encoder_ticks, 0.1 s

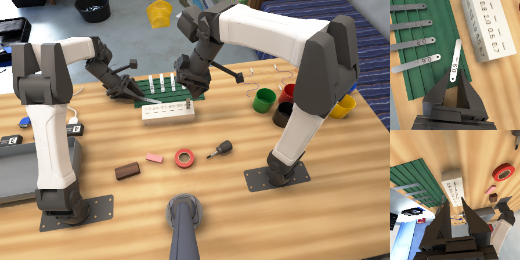R joints 32 7 97 61 68 -52, 333 -92 923, 1 44 -90, -100 5 2, 28. L joints 10 49 72 70 55 71, 438 98 820, -26 -53 -81, -90 44 1, 21. Camera -94 -12 1429, 50 -9 -86, -18 -98 0
2415,2127,3149,2744,2827,1459,28,2165,2604,2868,2850,2676,2856,21

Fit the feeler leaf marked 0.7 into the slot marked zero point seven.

2415,2127,3149,2744,2827,1459,28,2173,2549,2894,2851,2726,2872,21
